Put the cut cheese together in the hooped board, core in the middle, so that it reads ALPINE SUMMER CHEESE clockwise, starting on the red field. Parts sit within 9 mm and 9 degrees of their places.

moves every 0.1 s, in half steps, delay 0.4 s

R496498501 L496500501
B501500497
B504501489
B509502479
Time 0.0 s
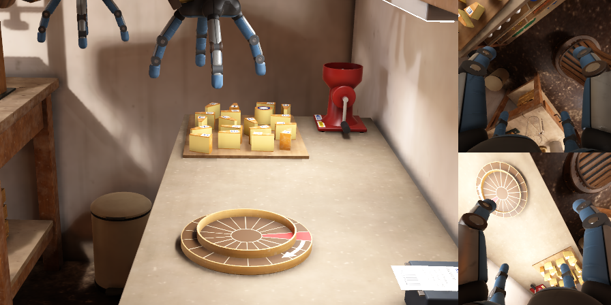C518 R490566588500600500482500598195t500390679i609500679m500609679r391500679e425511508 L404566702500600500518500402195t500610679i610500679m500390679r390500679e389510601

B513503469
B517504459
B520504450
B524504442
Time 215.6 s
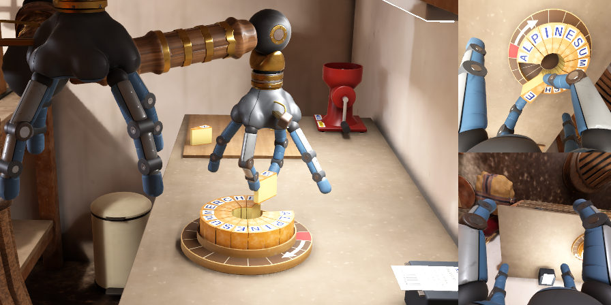C518 R457566442500600500565500576195t500390679i609500679m500609679r391500679e354511442 L518614557500600500449500414055t500537679i628500672m500463679r385500677e420554526

L497526503
L497520505
L499516504
L499510504
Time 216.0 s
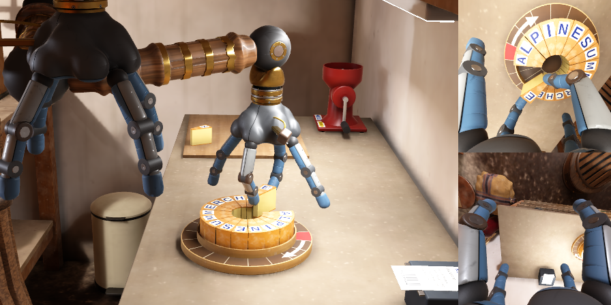C518 R457566442500600500565500576195t500390679i609500679m500609679r391500679e354511442 L518622557499600500449499414055t500537679i628500672m500463679r385500677e419557526

L499504503
L499500503
hold
hold
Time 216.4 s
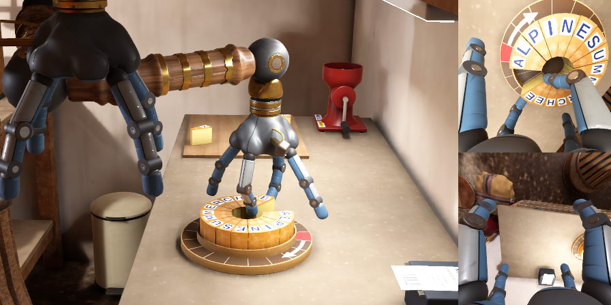C518 R457566442500600500565500576195t500390679i609500679m500609679r391500679e354511442 L518627558499600500449499414055t500537679i628500672m500463679r385500677e419560527

Lt500496498m500506498
Lt500501500m500501500
Lm500499500
Lt500501500m500498500
Lt500502500m500498500
Lt500503500m500497500
Lt500504500i507500495m500496500r487500494
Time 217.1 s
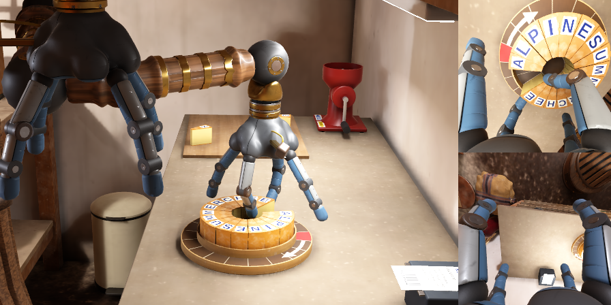C518 R457566442500600500565500576195t500390679i609500679m500609679r391500679e354511442 L518627558500600500449499414058t500539679i628500672m500461679r385500677e419560527

Li510500493r483500491
Li513500490r480500487
Lr483500487
L501490504r487500490
L501472504i505500496
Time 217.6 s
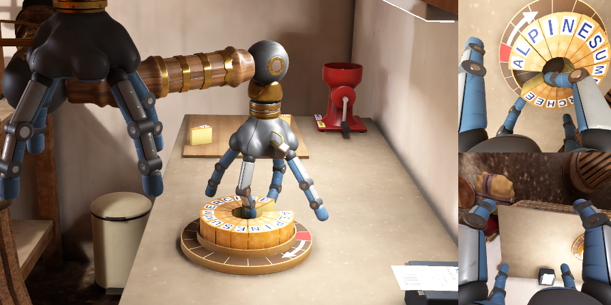C518 R457566442500600500565500576195t500390679i609500679m500609679r391500679e354511442 L518627558500600500449499414066t500543679i634500668m500457679r374500672e419560527

L498456507r496500497
L496446512i505500496r498500498e508468497
L490454535500502500500i504500497
L483478569500506500500r499500499
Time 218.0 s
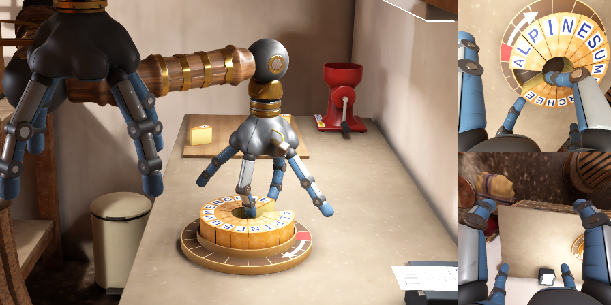C518 R457566442500600500565500576195t500390679i609500679m500609679r391500679e354511442 L518623558500600500449500414068t500544679i641500662m500456679r356500659e419559526

L476494600500508500500
L472500621500510500500e534506508
L469500628501510502500
L467500631501510502500
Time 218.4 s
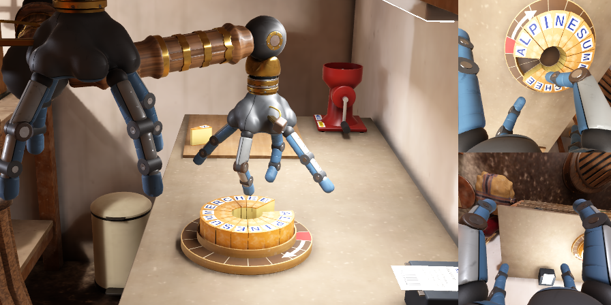C518 R457566442500600500565500576195t500390679i609500679m500609679r391500679e354511442 L516616566500600499447500415068t500544679i645500659m500456679r355500658e420554526

L468500633501510502500
L468500633503510501500e571510525
L468502633503510501500e576506527
L468502633503510501500
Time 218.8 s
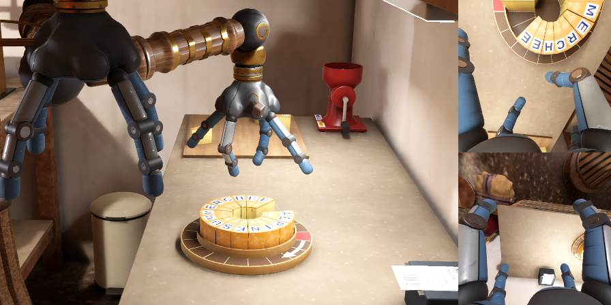C518 R458565443500600500565500576195t500390679i609500679m500609679r391500679e354511442 L509616593500600499440499420068t500544679i646500658m500456679r354500657e429556528

L468502633503510501500
L468500633500510500500
L468500633500510500500
L468500633503510501500e607504581
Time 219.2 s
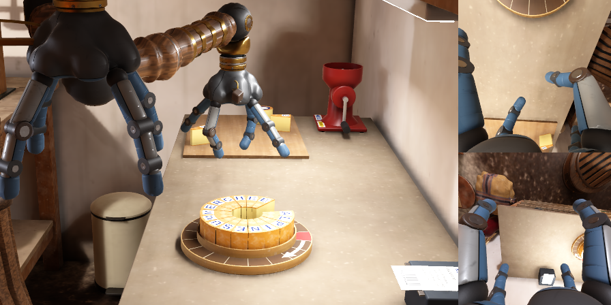C518 R457566442500600500565500576195t500390679i609500679m500609679r391500679e354511442 L502616621500600499434499425068t500544679i646500657m500456679r354500657e447557535

L467500631503510501500
L467500631503510501500
L467500631503510501500
L467500631502510499500
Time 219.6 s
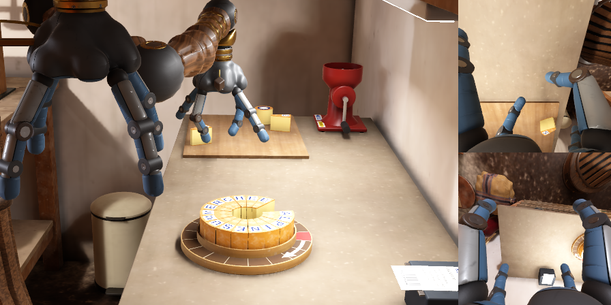C518 R458566443500600500565500576195t500390679i609500679m500609679r391500679e354511442 L495616650500600499428500431068t500544679i646500657m500456679r354500657e472558551

L467504624502510499500e572502617
L470512613502510499500
L478520585502506499500
L487526551503504501500
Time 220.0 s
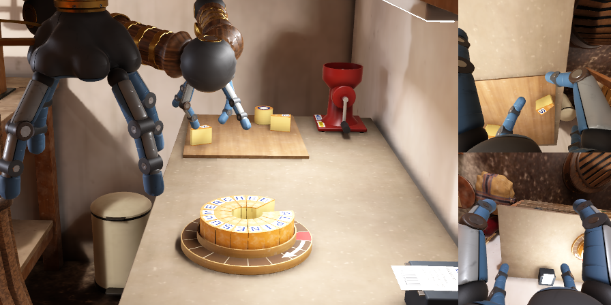C518 R458565443500600500565500576195t500390679i609500679m500609679r391500679e354511442 L488616679500600499422500437068t500544679i646500657m500456679r354500657e495559578

L494520521
L496508506
hold
hold
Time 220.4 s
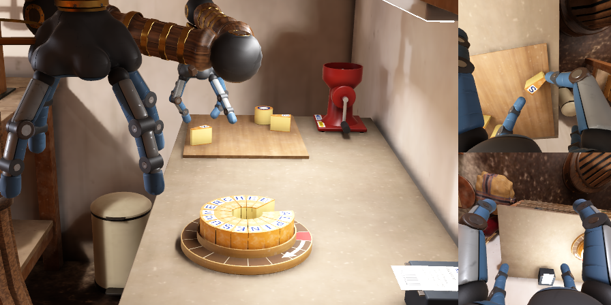C518 R458565443500600500565500576195t500390679i609500679m500609679r391500679e354511442 L483620698500600499419499442068t500544679i646500657m500456679r354500657e504561599

hold
L498500501
hold
L497500497
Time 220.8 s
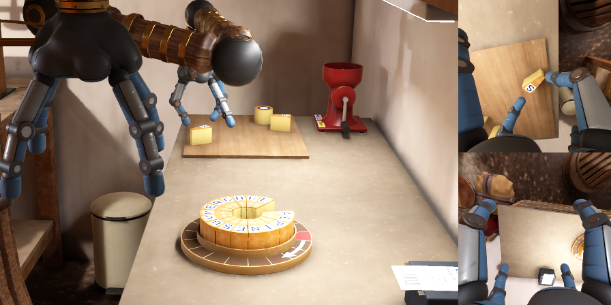C518 R458566443500600500565500576195t500390679i609500679m500609679r391500679e354511442 L483622699500600500419500442068t500544679i646500657m500456679r354500657e504562599

hold
L497498499
hold
hold
L498510501
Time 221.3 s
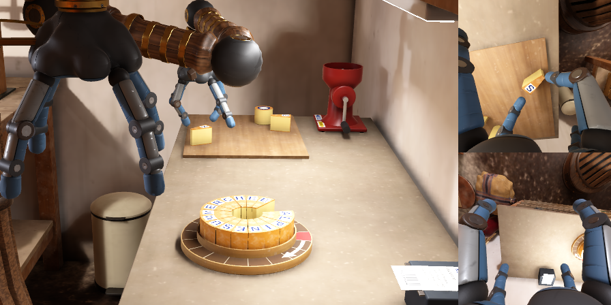C518 R458565443500600500565500576195t500390679i609500679m500609679r391500679e354511442 L483622699500600500419500442068t500544679i646500657m500456679r354500657e504563599

L498522501
L498526501
L498524501
L498518501
L498510501
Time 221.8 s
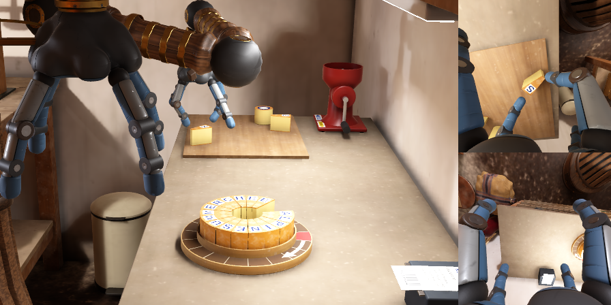C518 R458565443500600500565500576195t500390679i609500679m500609679r391500679e354511442 L483624699500600500419500442068t500544679i646500657m500456679r354500657e504564599

L497504499
hold
L498498501
hold
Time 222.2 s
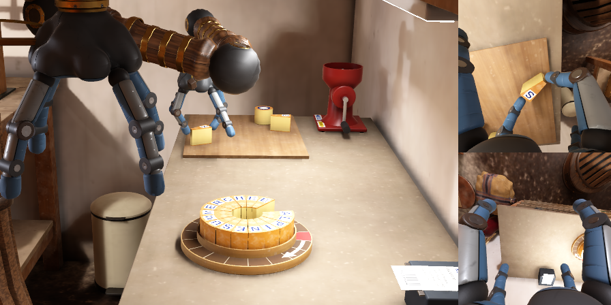C518 R458565443500600500565500576195t500390679i609500679m500609679r391500679e354511442 L483629699500600500419500442068t500544679i646500657m500456679r354500657e503567598

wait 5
Lt500495500m500506500
hold
Lt500495500m500506500
Lt500495500m500506500
Lt500498499m500503499
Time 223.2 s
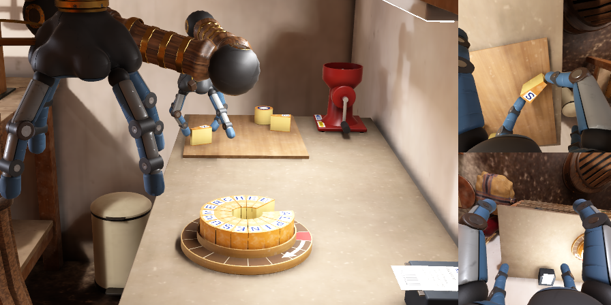C518 R458565443500600500565500576195t500390679i609500679m500609679r391500679e354511442 L483629699500600500419500442067t500543679i646500657m500457679r354500657e503567598

Lt500496498i497500503m500507497r503500503
Lt500493497i492500506m500512495r506500505
Lt500492497m500512495r508500506
L497488499t500491496i492500506m500512495r508500506
L497474499t500491497i492500506r508500506
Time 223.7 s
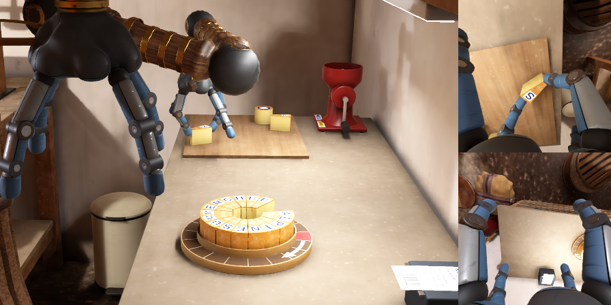C518 R458565443500600500565500576195t500390679i609500679m500609679r391500679e354511442 L483629699500600500419500442057t500539679i646500658m500462680r354500657e503567598

L496452501i492500505r508500505e505468496
L496428501i492500505r508500505
L499422496i492500505r508500505e506438494
L501432489i492500505r507500504e502416480
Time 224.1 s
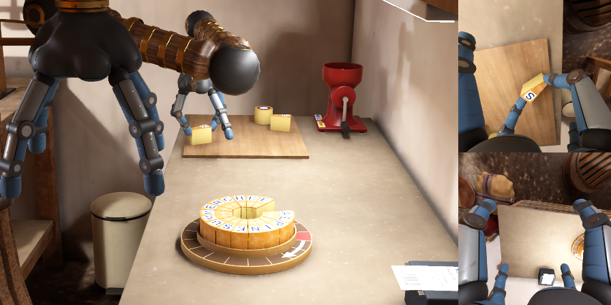C518 R458565443500600500565500576195t500390679i609500679m500609679r391500679e354511442 L483627698500600500419500442055t500538678i637500665m500463679r363500664e503566598

L506452466i491500505r507500504e487436456
L516478434500498500500i491500504r507500504e466482416
L524494406e446508387
L529496389i496500502r506500503e430510376
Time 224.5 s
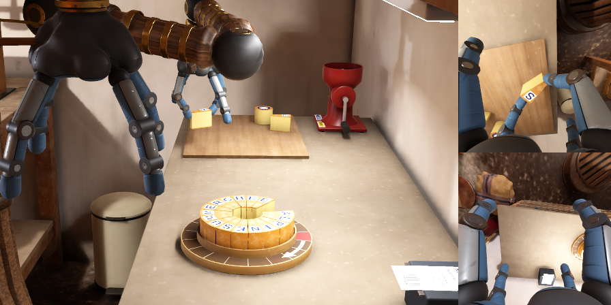C518 R458565443500600500565500576195t500390679i609500679m500609679r391500679e354511442 L483613698500600500419500442055t500538679i626500671m500463679r373500671e505551598

L529498383e418508371
L528500381498498501500e409506376
L530498381e402506389
L531496382e397506397
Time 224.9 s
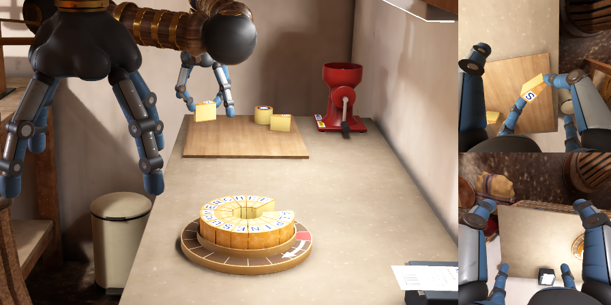C518 R458566443500600500565500576195t500390679i609500679m500609679r391500679e354511441 L489608678500600500419500441055t500538679i616500676m500463679r381500675e494549576

L531500382497498499500e394508409
L533500382e396508421
L533500382e400502434
L531498382498500501500
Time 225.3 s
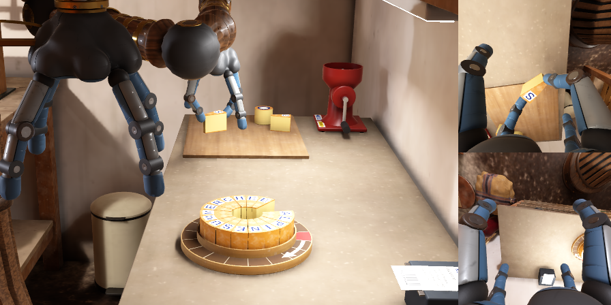C518 R458565443500600500565500576195t500390679i609500679m500609679r391500679e354510442 L495608655500600501420500440055t500538679i616500677m500463679r383500676e473551551

L531498382
L533500384497498499500
L533500384e427500471
L533498384e432492474
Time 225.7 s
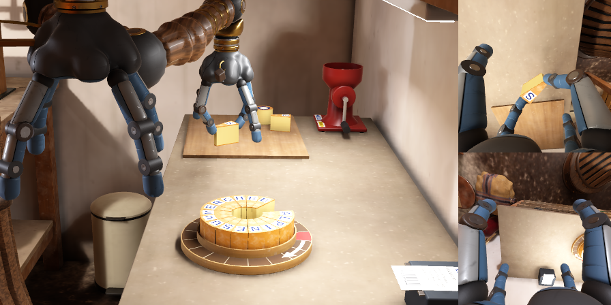C518 R458566442500600500565500576195t500390679i609500679m500609679r391500679e354511442 L502609628500600501421500439055t500538679i616500677m500463679r383500676e451552536

L533498384497498499500
L533498384
L533498384
L533500384497500499500e470496493
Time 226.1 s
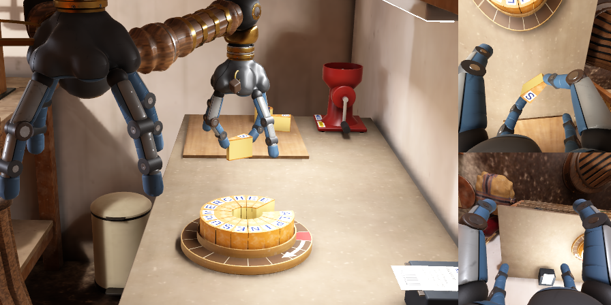C518 R457566442500600500565500576195t500390679i609500679m500609679r391500679e354511442 L509608601500600501421500438055t500538679i616500677m500463679r383500676e433552529

L534502392e479492494
L529504404497498499500e493496498
L522512427e500502500
L514518460
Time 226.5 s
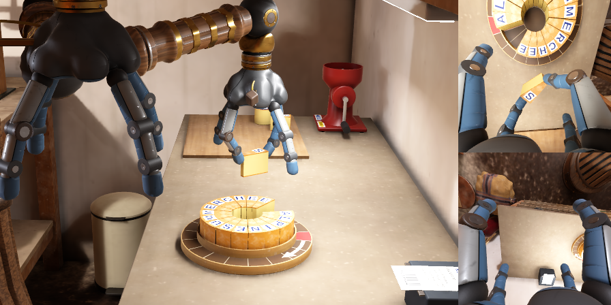C518 R457566442500600500565500576195t500390679i609500679m500609679r391500679e354511442 L516608574499600501422500437055t500538679i616500677m500463679r383500676e424552527

L508518487
hold
L502500506
hold
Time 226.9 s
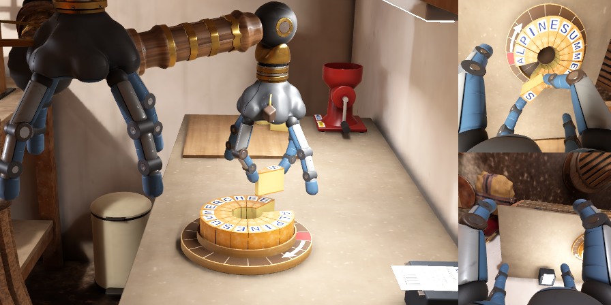C518 R457566442500600500565500576195t500390679i609500679m500609679r391500679e354511442 L521610554499600501423500436055t500538679i616500677m500463679r383500676e422552526

hold
hold
hold
L502500506
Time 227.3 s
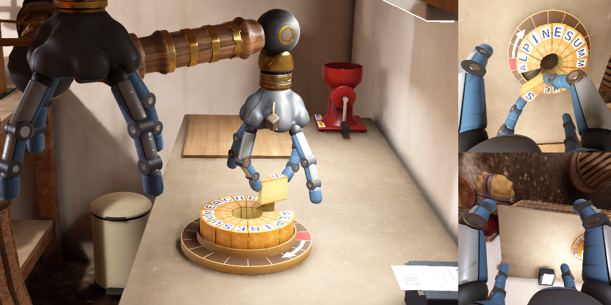C518 R457565442500600500565500576195t500390679i609500679m500609679r391500679e354511442 L522612553500600500423500436055t500538679i616500677m500463679r383500676e422552526

hold
hold
hold
L499512504
L499528504
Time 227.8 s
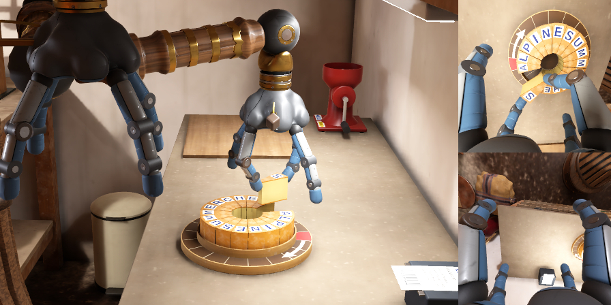C518 R457566442500600500565500576195t500390679i609500679m500609679r391500679e354511442 L522612554500600500423500436055t500538679i616500677m500463679r383500676e422553526

L499534503
L499532503
L499530504
L497530505
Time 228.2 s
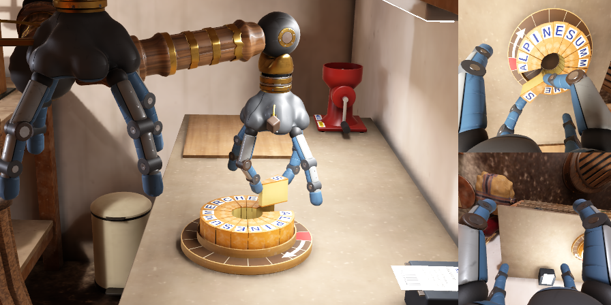C518 R457566442500600500565500576195t500390679i609500679m500609679r391500679e354511442 L522616554500600500423500436055t500538679i616500677m500463679r383500676e422555527

L497526505
L497522505e503506501
L499516504e507502502
L499510504
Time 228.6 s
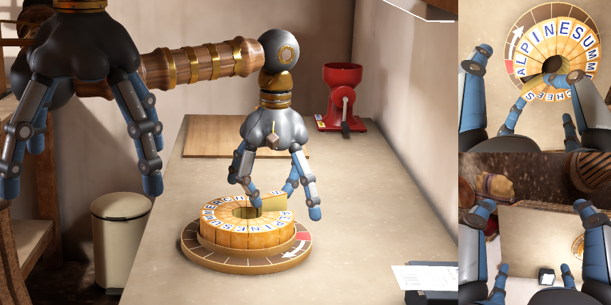C518 R457566442500600500565500576195t500390679i609500679m500609679r391500679e354511442 L522623554500600500423500436055t500538679i616500677m500463679r383500676e422559527

hold
hold
hold
Lt500493497m500508497r501500501
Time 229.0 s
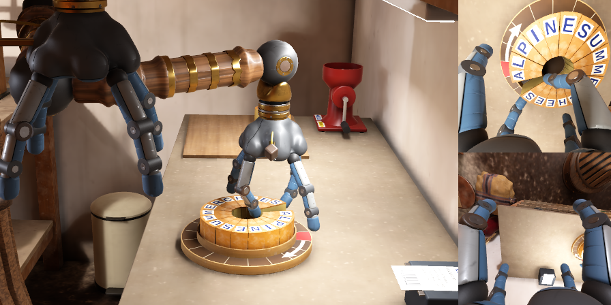C518 R457566442500600500565500576195t500390679i609500679m500609679r391500679e354511442 L522627554500600500423500436055t500538679i616500677m500463679r383500676e421560527

Lt500498499m500503499r501500500
Lt500501500m500499500r500500499
Lt500501500m500499500r499500500
L501500502t500502500m500498500r499500500
Lt500502500m500498500
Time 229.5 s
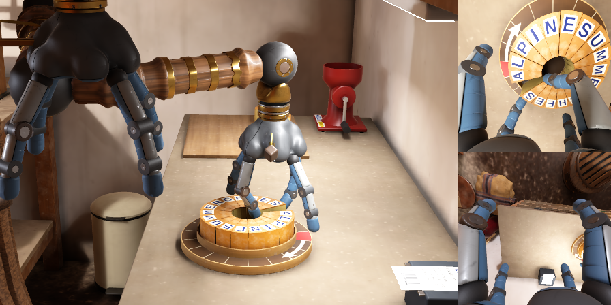C518 R457566442500600500565500576195t500390679i609500679m500609679r391500679e354511442 L522627554500600500423500436056t500538679i616500677m500463679r384500677e421560527

Lt500505500i506500497m500495500r495500498
Lt500503500i516500491r484500491
Lt500502500i520500488r483500490
Li520500487r484500489
L499496503i515500489r487500491
